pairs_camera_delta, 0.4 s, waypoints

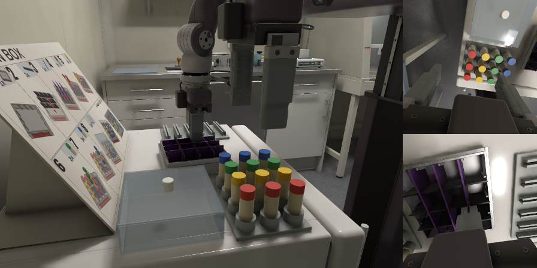R -13 8 642, -1 94 34, -25 -33 91, 1. L 66 -35 330, 0 94 35, -20 -34 92, 94. Base. Camera 276, 0 -94 -34

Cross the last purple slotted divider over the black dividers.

R: position x=-1 y=+1 z=+0 rotation rx=-0.1 ry=-0.1 rz=+0.3 grip=+19 | L: position x=+0 y=+0 z=+1 rotation rx=-0.3 ry=-0.1 rz=+0.1 | base forward=+0 left=+0 turn_left=+0.0
